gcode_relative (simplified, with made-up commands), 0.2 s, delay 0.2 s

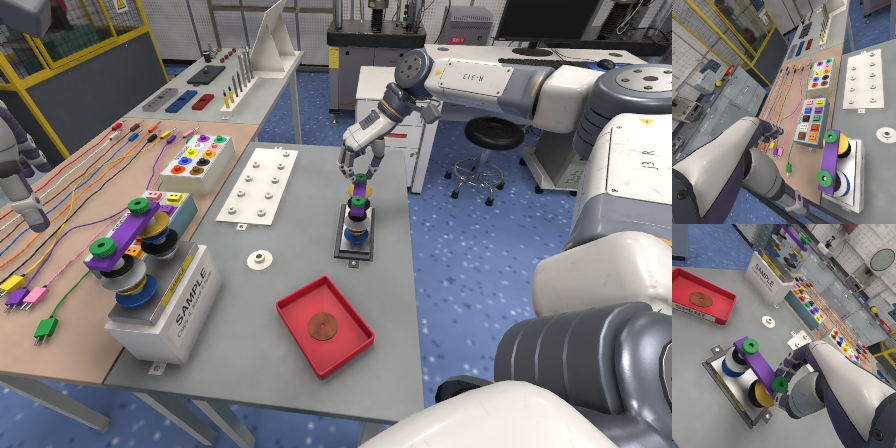R 539 -419 137, 0 0 -100, 37 93 0, 18, tips 14 30 124, 24 64 125, 7 64 125, -10 43 56, -22 42 51. L 524 64 328, 0 0 -100, -100 0 0, 96, tips 15 12 123, 21 -106 124, 4 -106 125, -13 -107 122, -28 -104 102. Base. Head -36 45. Camera 116 -47 538, 58 -42 -70, -58 -81 0

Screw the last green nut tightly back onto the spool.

T1 G91 G1 X0.6 Y-0.4 Z0.9 A-0.3 B-0.4 C17.3 S25.3
T1 M100 (thumb) 0.0 -5.1 0.6
T1 M100 (index) 0.3 4.9 0.6
T1 M100 (middle) 0.3 4.6 0.7
